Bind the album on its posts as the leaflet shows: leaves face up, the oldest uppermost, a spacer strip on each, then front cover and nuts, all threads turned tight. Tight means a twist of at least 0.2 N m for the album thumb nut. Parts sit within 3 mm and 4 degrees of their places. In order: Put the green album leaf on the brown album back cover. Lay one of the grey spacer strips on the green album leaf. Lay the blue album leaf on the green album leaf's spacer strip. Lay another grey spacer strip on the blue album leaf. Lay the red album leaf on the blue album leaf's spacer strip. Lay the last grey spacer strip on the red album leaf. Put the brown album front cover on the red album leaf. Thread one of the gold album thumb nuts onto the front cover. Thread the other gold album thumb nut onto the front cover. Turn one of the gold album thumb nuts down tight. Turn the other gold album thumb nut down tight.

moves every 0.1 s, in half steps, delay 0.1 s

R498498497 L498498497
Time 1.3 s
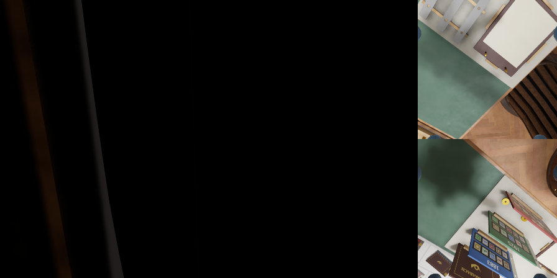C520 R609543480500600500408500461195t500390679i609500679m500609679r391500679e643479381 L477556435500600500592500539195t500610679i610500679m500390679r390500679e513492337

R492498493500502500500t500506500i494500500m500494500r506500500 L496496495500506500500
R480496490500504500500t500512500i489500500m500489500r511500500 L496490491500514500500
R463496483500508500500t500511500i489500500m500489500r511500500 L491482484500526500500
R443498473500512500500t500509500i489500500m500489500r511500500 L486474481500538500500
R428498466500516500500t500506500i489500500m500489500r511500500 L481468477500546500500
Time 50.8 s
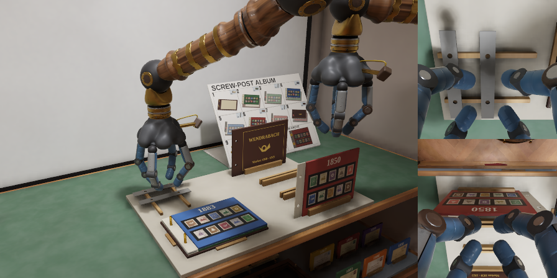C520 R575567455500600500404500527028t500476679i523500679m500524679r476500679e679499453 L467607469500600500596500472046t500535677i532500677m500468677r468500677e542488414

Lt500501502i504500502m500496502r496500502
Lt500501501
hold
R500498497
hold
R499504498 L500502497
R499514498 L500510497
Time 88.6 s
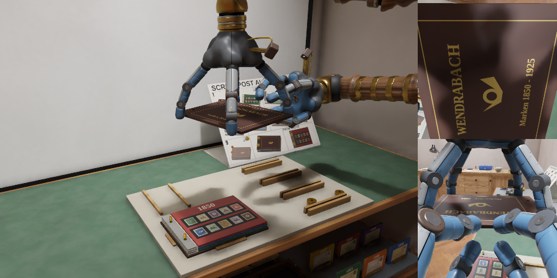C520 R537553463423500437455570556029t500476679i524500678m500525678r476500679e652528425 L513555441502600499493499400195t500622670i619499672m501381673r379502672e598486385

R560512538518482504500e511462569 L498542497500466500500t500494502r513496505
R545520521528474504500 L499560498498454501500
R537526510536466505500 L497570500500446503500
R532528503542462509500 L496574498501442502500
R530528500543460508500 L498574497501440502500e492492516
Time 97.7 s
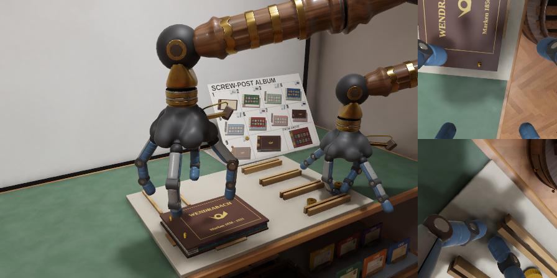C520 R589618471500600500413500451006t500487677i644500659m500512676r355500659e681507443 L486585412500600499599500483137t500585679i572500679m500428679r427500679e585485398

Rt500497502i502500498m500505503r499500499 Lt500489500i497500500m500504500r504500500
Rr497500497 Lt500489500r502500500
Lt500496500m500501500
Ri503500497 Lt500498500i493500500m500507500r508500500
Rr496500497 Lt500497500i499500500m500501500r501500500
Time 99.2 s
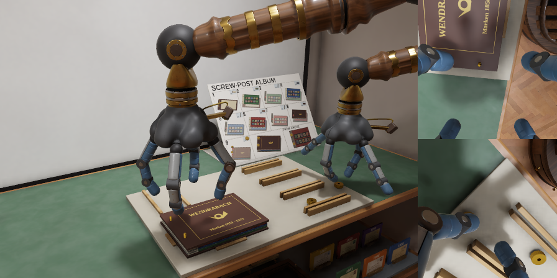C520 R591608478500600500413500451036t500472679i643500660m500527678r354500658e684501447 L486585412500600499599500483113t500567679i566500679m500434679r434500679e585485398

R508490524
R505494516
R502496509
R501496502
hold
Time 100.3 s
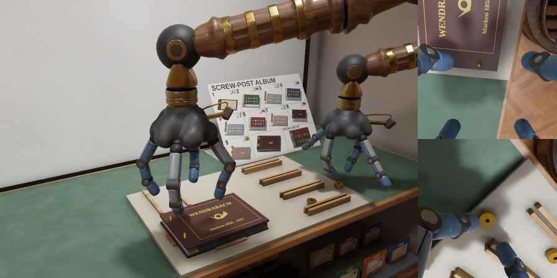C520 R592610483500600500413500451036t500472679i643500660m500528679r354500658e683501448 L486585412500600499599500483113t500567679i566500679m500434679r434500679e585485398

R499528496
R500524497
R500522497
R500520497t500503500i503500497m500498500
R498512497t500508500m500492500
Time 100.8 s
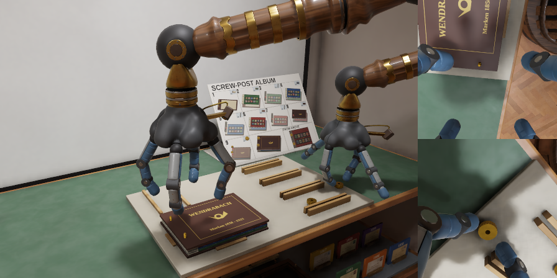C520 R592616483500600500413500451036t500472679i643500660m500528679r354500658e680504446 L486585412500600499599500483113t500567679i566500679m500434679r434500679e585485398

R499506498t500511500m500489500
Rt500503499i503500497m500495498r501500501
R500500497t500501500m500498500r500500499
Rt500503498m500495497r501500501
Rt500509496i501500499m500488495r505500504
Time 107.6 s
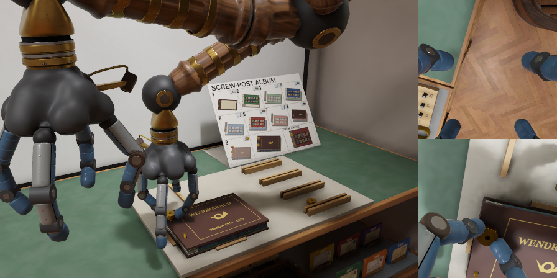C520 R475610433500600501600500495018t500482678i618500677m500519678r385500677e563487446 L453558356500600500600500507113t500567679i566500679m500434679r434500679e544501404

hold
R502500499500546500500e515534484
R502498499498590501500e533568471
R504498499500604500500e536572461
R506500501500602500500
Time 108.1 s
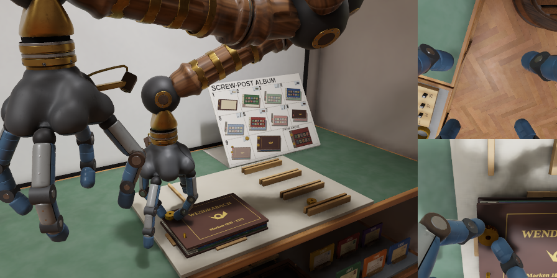C520 R474610433501600500589499454018t500482678i618500677m502519678r385500677e569497441 L453558356501600500600499507113t500567679i566500679m500434679r434500679e544501404

R506500501500600500500
R506500501502600499500
R504500499502598499500
R504500499501598502500
R504498499500598500500e505514486
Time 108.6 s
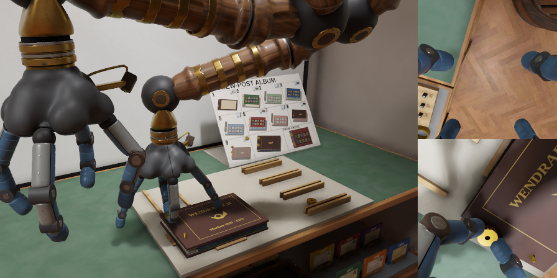C520 R474611433501600499514499401018t500482678i618500677m501519678r385500677e572504437 L453559356501600500600499507113t500567679i566500679m500434679r434500679e544501404

R504498499500598500500
R504500499500598500500
R506498498500598500500
R504498499500598500500e502510486
R503500498502596499500
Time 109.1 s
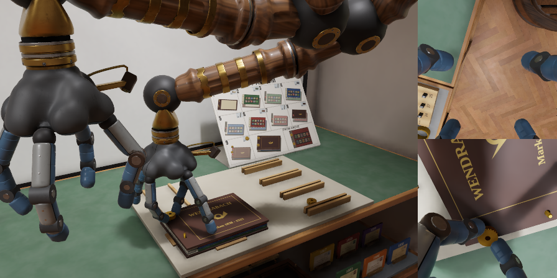C520 R475611433500600498428499430018t500482678i618500677m500519678r385500677e575508433 L453559356501600500600499507113t500567679i566500679m500434679r434500679e544501404

R503500498500596500500
R505498496500598500500
R505498496500598500500
R503500498500598500500m498483491
R503498498500598500500e501510484
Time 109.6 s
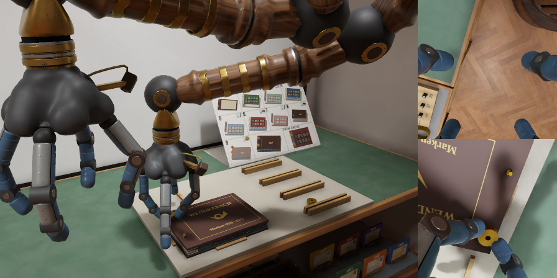C520 R475611433499600499401500517018t500482678i618500677m501520678r385500677e576513427 L453559356501600500600499507113t500567679i566500679m500434679r434500679e544501404

R503498498500598500500
R503500498500598500500
R503500498502596499500
R503498498502596499500
R502498499501598502500e497506485
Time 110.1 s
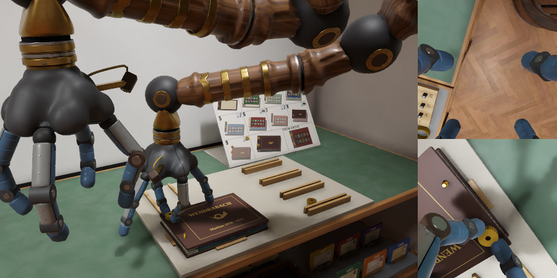C520 R475611432499600500455500589018t500482678i618500677m500520678r385500677e576516422 L453558356500600500600500507113t500567679i566500679m500434679r434500679e544501404

R502500499501598502500
R502498499500598500500
R502498499500598500500
R502500499500598500500
R502498499501598502500
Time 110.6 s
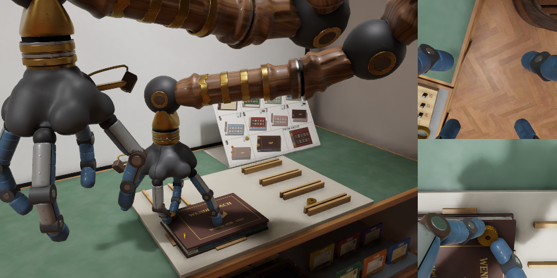C520 R475611433499600500546500589018t500482678i618500677m500519678r385500677e576518416 L453559356500600500600500507113t500567679i566500679m500434679r434500679e544501404

R502498499503596500500e493502490
R502500499502596499500t500506497m499490495
R503500500500598500500t500501500m500499500
R503498500500586500500t500499500m500501500
R502498499500548500500t500499500m500502500
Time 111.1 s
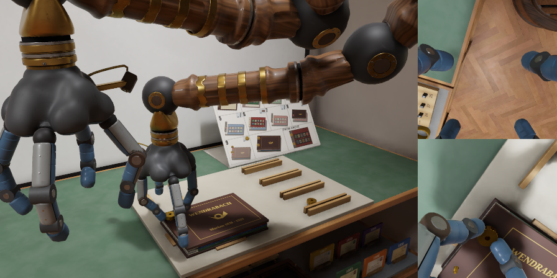C520 R475611433500600501599500517019t500481679i618500677m500520679r385500677e575519412 L453558356500600500600500507113t500567679i566500679m500434679r434500679e544501404

Rt500498499m499502499
Rt500497499m499502499
Rt500492500i510500494m499507500r489500494
Ri516500490m500507501r480500489
Ri520500487m500505501
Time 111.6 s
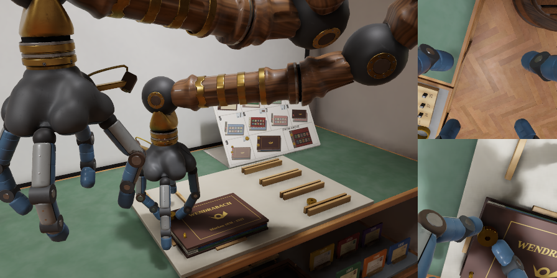C520 R474611433501600501600499504030t500475678i622500674m500525678r380500675e574519412 L453558356500600500600500507113t500567679i566500679m500434679r434500679e544501404

Ri516500489r485500490
R504490499i512500491r488500491
R504478499i508500493r490500492
R508462501501494502500
R518452504500482500500i503500497r496500497
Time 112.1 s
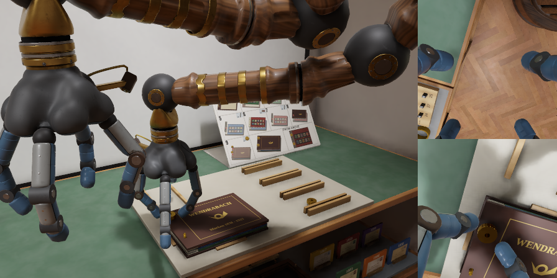C520 R475606433500600501600500506036t500472679i644500659m500528679r357500659e577520412 L453559356501600500600499507113t500567679i566500679m500434679r434500679e544501404

R537458510500458500500
R555470517500436500500
R570486521500422497500i501500500e559524513
R574496523500416497500e561522512
R575502521499416498500e562522504
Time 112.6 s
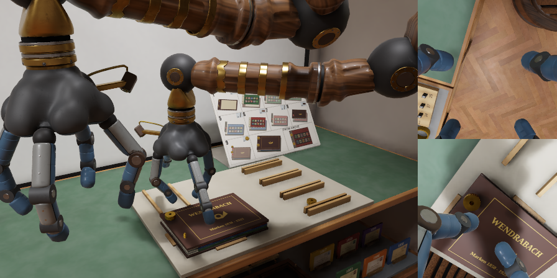C520 R487599436499600501584500555036t500472679i647500657m500528679r354500658e592527414 L453558356501600500600499507113t500567679i566500679m500434679r434500679e544501404

R573502521499418498500e559522499
R571500519500418497500
R569502519500420497500
R569502519500422497500
R569502519500424497500
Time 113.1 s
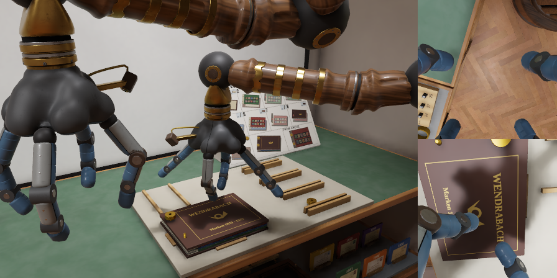C520 R508600442499600501513500599036t500472679i646500657m500528679r354500658e608533410 L453558356501600500600499507113t500567679i566500679m500434679r434500679e544501404

R566500519499424498500
R564500520500424500500
R563502518502426499500 L502498499
R563502518500428497500
R563500518500430497500
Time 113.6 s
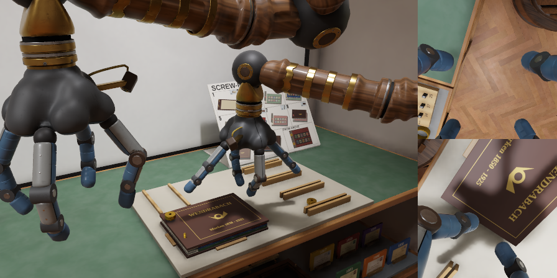C520 R524600447498600500450499587036t500472679i646500657m500528679r354500658e619537400 L453558356500600500600500507113t500567679i566500679m500434679r434500679e544501404

R562500517502430499500
R561502515503430498500
R561502515502430496500
R560502518500430497500
R560500518502432499500
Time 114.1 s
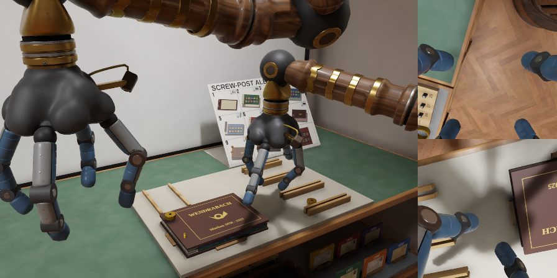C520 R540600452499600499407499537036t500472679i646500657m500528679r354500658e624539388 L453558356500600500600500507113t500567679i566500679m500434679r434500679e544501404

R560500518502432499500
R560500518503430498500
R559500516503430498500
R562502517500428497500
R565504517500428497500e517500490
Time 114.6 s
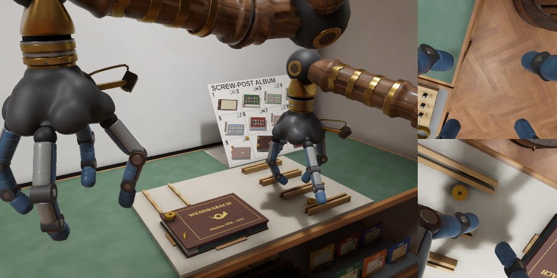C520 R556601457499600500404499471036t500472679i646500657m500528679r354500658e625540378 L453558356500600500600500507113t500567679i566500679m500434679r434500679e544501404

R553508515502440499500
R543512511502450499500
R525512507502474499500
R508508501
R502504499
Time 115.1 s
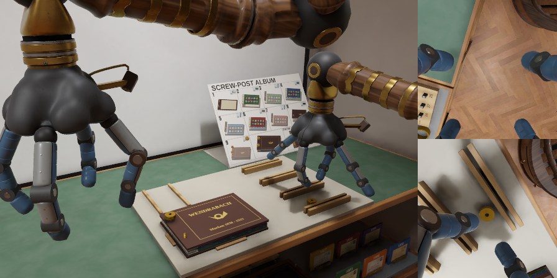C520 R567604460499600500425499434036t500472679i646500657m500528679r354500658e628540375 L453558356500600500600500507113t500567679i566500679m500434679r434500679e544501404

hold
R500500497
hold
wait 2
R499498498
R499500498
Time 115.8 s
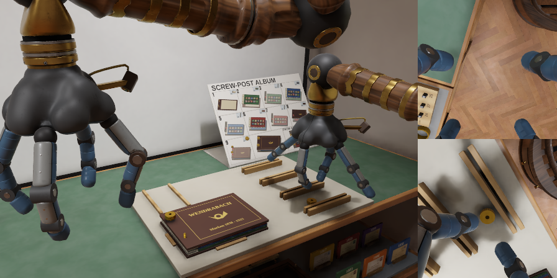C520 R567604460500600500424500435036t500472679i646500657m500528679r354500658e628540375 L453558356500600500600500507113t500567679i566500679m500434679r434500679e544501404

R499500498
hold
hold
R502508499
R502518499
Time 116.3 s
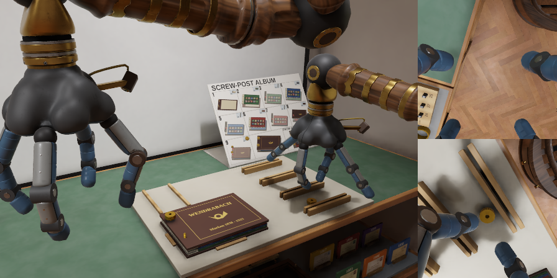C520 R566605460500600500424500435036t500472679i646500657m500528679r354500658e628540375 L453558356500600500600500507113t500567679i566500679m500434679r434500679e544501404

R502528499500498500500
R502536499
R502538499
R502532499
R502524499
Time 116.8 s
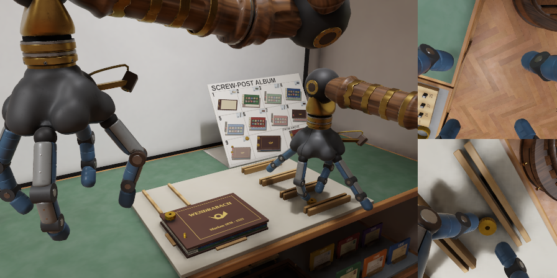C520 R566614460500600500425500434036t500472679i646500658m500528679r354500658e628540376 L453558356500600500600500507113t500567679i566500679m500434679r434500679e544501404

R500520497t500502500m500498500
R500514497t500508500m500492500
R502510499t500509500m500491500
Rt500503499i499500501m500494498r501500501
Rt500501500i499500500m500498500r500500499
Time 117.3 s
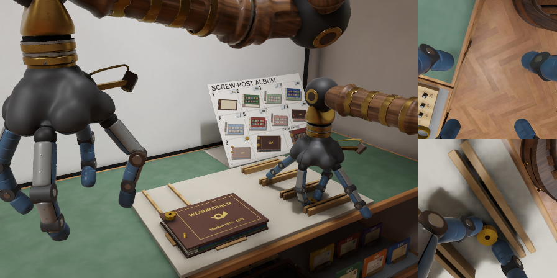C520 R566618460500600500425500434022t500479679i646500658m500521679r354500658e628540376 L453558356500600500600500507113t500567679i566500679m500434679r434500679e544501404

Rt500503500
Rt500506498i499500500m500493497r501500501
Rt500510495i498500501m500486493r504500504
Rt500511494i496500503m500482490r507500506
Rt500510494i495500504m501483491r508500506
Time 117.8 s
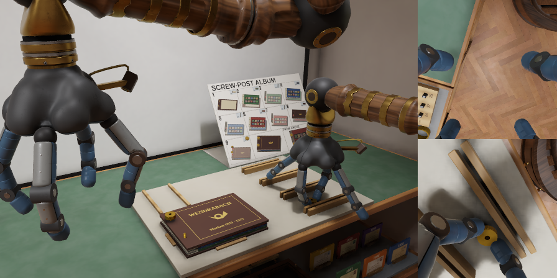C520 R566618460500600500425500434018t500482678i635500667m499519678r360500662e628540376 L453558356500600500600500507113t500567679i566500679m500434679r434500679e544501404

Ri495500503r508500506
Rt500510494i497500502r508500506
R500492497i498500501r508500505
R500482497i501500499r508500505
R499462498r508500505
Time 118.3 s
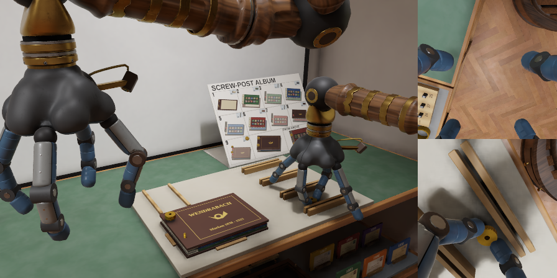C520 R566616460500600500425500434018t500481678i626500673m500519678r370500669e628540375 L453558356500600500600500507113t500567679i566500679m500434679r434500679e544501404

R495446496499496498500r508500505
R481444487499480498500r509500505
R461452477500464500500i505500497r508500504
R437466465500444500500
R421480454500428500500r505500502
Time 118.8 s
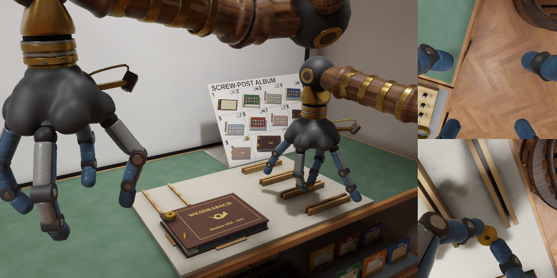C520 R558604455500600500445500416018t500481678i627500673m500519678r382500676e627540378 L453558356500600500600500507113t500567679i566500679m500434679r434500679e544501404

R412488448500422500500
R410490449500420500500
R410492449500418500500
R412490448498418501500
R412490448498420501500
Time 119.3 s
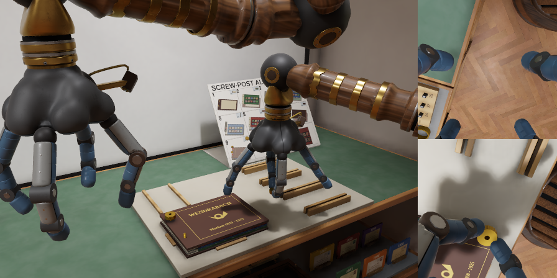C520 R533601442501600501519500402018t500481678i629500671m500519678r385500677e622539388 L453558356500600500600500507113t500567679i566500679m500434679r434500679e544501404

R410490449498420501500
R410490449498420501500
R410488449498420504500
R410490449498420504500
R414490451497422502500
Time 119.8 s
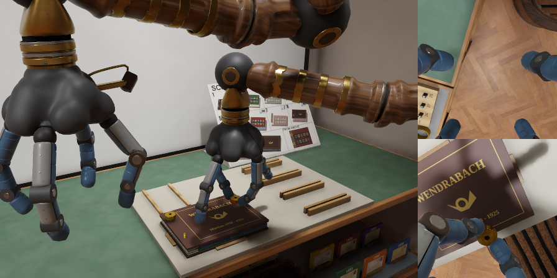C520 R508599428501600501582499443018t500481678i629500671m500519678r385500677e608535403 L453558356500600500600500507113t500567679i566500679m500434679r434500679e544501404

R432490461498438501500
R451492471500454503500
R459494475498462504500e469478543
R459492475497464502500e466466572
R460494480497466502500e460452591
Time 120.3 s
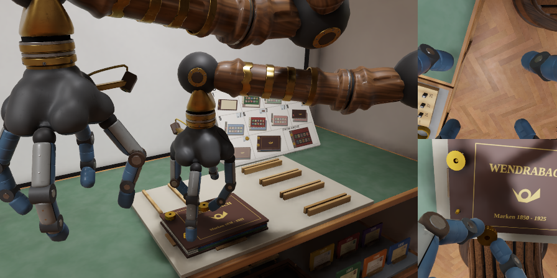C520 R493597419501600501599499488018t500481678i629500671m500519678r385500677e596528416 L453558356500600500600500507113t500567679i566500679m500434679r434500679e544501404

R463500480497466502500e457442594
R467502482498466501500e450432591
R477506485498474501500e455440570
R487510492496486501500e471460541
R496510498e484476522
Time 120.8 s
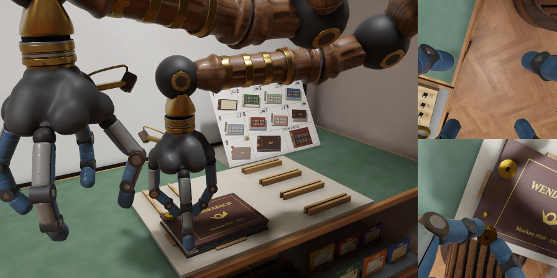C520 R484599415501600501599499514018t500481678i629500671m500519678r385500677e585513435 L453558356500600500600500507113t500567679i566500679m500434679r434500679e544501404

R500508500e492484516
R503506500e495488514
Re494490512
R503500500
hold
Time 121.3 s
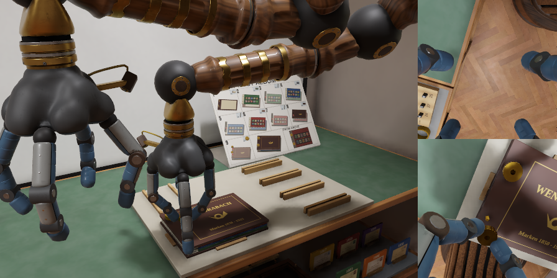C520 R484601415501600500599499514018t500481678i629500671m500519678r385500677e584510439 L453558356500600500600500507113t500567679i566500679m500434679r434500679e544501404

R502498499
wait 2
R502502499
R503508500501500502500
R503516500
R503524500
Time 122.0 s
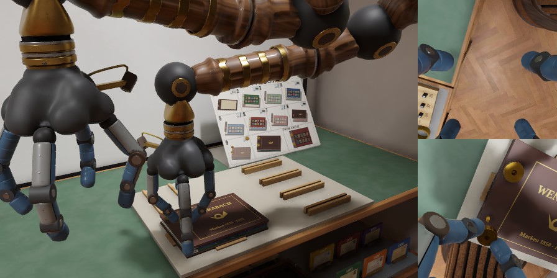C520 R484603415500600500599500514018t500481678i629500671m500519678r385500677e584511438 L453558356500600500600500507113t500567679i566500679m500434679r434500679e544501404

R502524499
R502518499
R502514499501500502500
R503512498
R504510499
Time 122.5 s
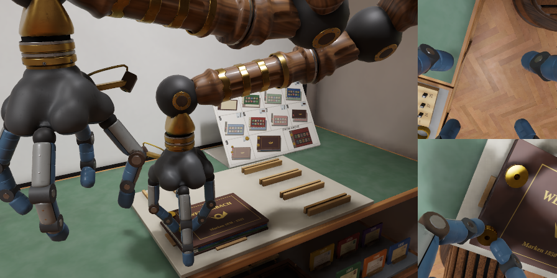C520 R484608415500600500599500514018t500481678i629500671m500519678r385500677e583512436 L453558356500600500600500507113t500567679i566500679m500434679r434500679e544501404

R503508500
R500506500
R502502499
R502500499t500510495m500483491
hold
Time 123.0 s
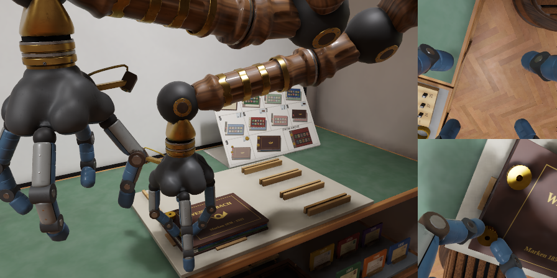C520 R484611415500600500599500514018t500482678i629500671m500519678r385500677e583512435 L453558356500600500600500507113t500567679i566500679m500434679r434500679e544501404

hold
R503500500500544500500
R503500500498588501500
R502500499500602503500
R502500499501604502500
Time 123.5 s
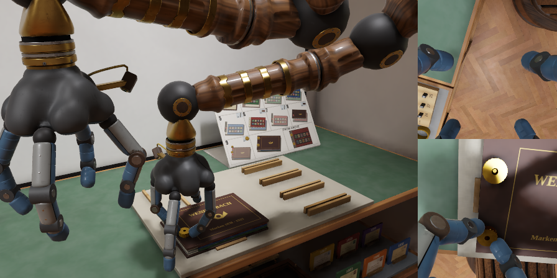C520 R484611415499600500589501454018t500482678i629500671m500519678r385500677e585516431 L453558356500600500600500507113t500567679i566500679m500434679r434500679e544501404

R502500499500606500500
R504500499500604500500
R504500499501604502500
R503500498501604502500e501514474
R503500498500602500500
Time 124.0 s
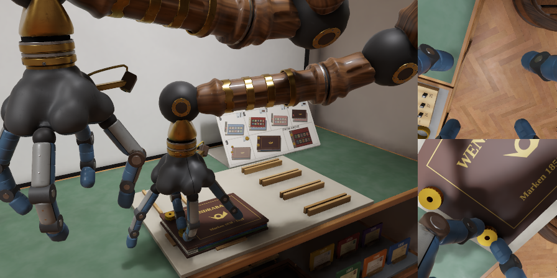C520 R484611415499600500519501402018t500481678i629500671m500519678r385500677e588522422 L453558356500600500600500507113t500567679i566500679m500434679r434500679e544501404

R503500498500602500500
R503500498500604500500
R503500498500604500500
R502500499500602500500
R503500498500600500500
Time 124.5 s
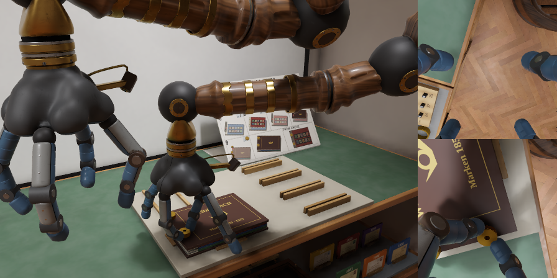C520 R484611415500600500429500430018t500481678i629500671m500519678r385500677e588525414 L453558356500600500600500507113t500567679i566500679m500434679r434500679e544501404

R503500498501600502500
R503500498501598502500
R503500498500598500500
R502500499500598500500
R502500499500598500500
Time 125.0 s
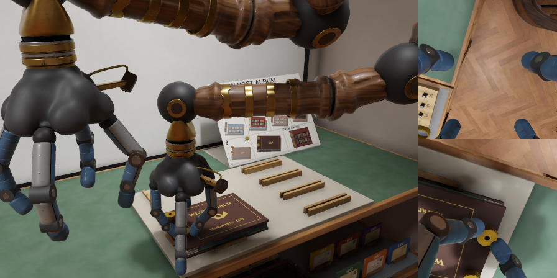C520 R484611415500600501401500517018t500481678i629500671m500519678r385500677e588527408 L453558356500600500600500507113t500567679i566500679m500434679r434500679e544501404

R503500498500598500500
R502500499500598500500
R502500499501598502500
R502500499501598502500
R502500499500600503500
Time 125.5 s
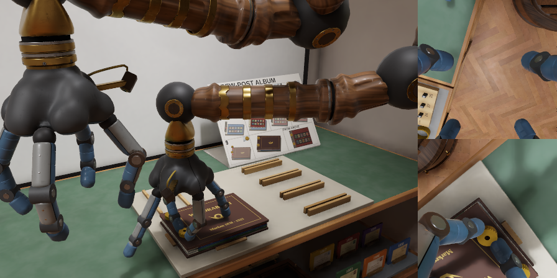C520 R484611415500600501456500590018t500481678i629500671m500519678r385500677e587528403 L453558356500600500600500507113t500567679i566500679m500434679r434500679e544501404

R502500499498600501500e496500495
R502500499500598500500
R502500499500598500500m498483491
R502500499500598503500
R502500499501598502500
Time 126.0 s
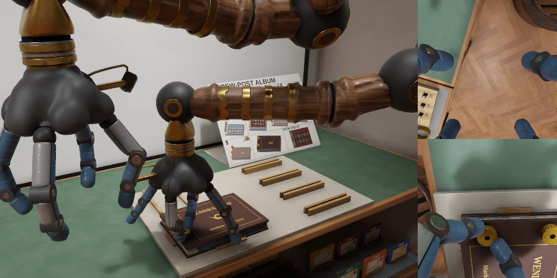C520 R484611415500600500548500588018t500481678i629500671m499519678r385500677e587529400 L453558356500600500600500507113t500567679i566500679m500434679r434500679e544501404

R502500499500598500500t501508496m500486492
R502500499500598500500t500504498m500494497
R502500499501598502500t500499500m500501500
R502498499501572502500t500499500
R502496499500532500500t500498500m499501500
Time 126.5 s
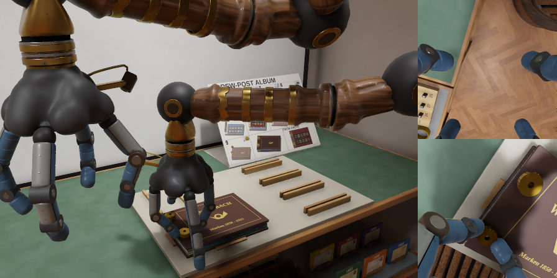C520 R484611415500600500598500521021t500480678i629500671m500521679r385500677e586529396 L453558356500600500600500507113t500567679i566500679m500434679r434500679e544501404

R502490499t500498500m499502500
R501480502t500496500i501500499m499504500r498500499
R501472502t500493500i508500494m500507500r485500492
R502472499i507500495r479500489
R503480498i515500489r482500490
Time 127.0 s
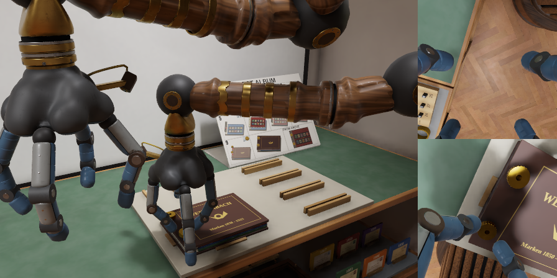C520 R484606415500600500598500518034t500473678i631500669m499527679r373500671e587529396 L453558356500600500600500507113t500567679i566500679m500434679r434500679e544501404

Rr484500489
Rr493500494
Ri505500496r490500491
Ri505500496r495500495
Rt500495502i502500498m501505502r499500499
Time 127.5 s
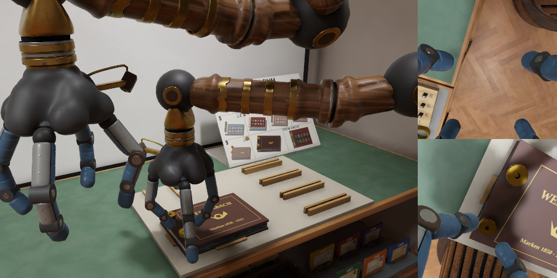C520 R484605415500600500598500518037t500472678i643500660m499528679r356500659e587529396 L453558356500600500600500507113t500567679i566500679m500434679r434500679e544501404

Rt500474508i491500507m501526507r510500508
Rt500449507i478500514m500555506r523500515
Rt500433500i472500515m500570499r530500517
Rt500444493i478500510m500558493r525500513
Rt500469493i487500504
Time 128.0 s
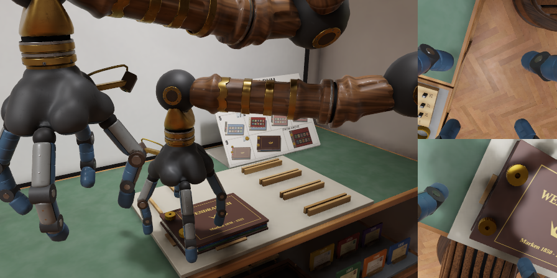C520 R484605415500600500598500518172t500404683i614500679m500595683r384500676e587529396 L453558356500600500600500507113t500567679i566500679m500434679r434500679e544501404

Rt500486496
hold
Rm500502500r501500500
hold
R502498499500494500500t500508500i496500500m500495500r504500500
